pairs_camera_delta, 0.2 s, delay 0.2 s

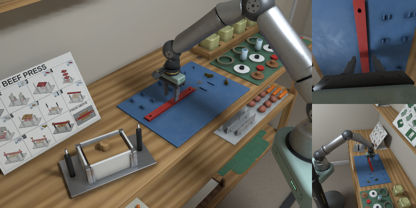R 66 -37 1367, 1 77 63, -71 -44 55, 48. Base. Camera 892, -1 -78 -63

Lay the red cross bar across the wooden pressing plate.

position x=+1 y=+11 z=+9 | base forward=+0 left=+0 turn_left=+0.0
